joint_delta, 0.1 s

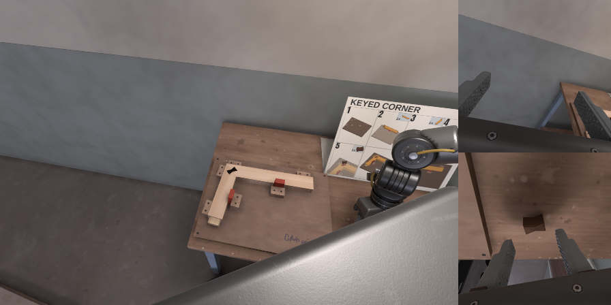R joints 73 83 -123 122 -59 -14 -44, 170 -483 79, -28 7 -96, -23 -97 0, 54. L joints 0 55 36 127 -63 5 -96, 483 390 428, 77 -59 -25, -59 -80 9, 110. Torso joints 876. Base. Head -20 54. Camera 119 -25 742, 55 -20 -81, -33 -94 0

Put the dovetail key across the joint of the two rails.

R475488490483536492492500 L501501498500500499501500 B500500500 E500500
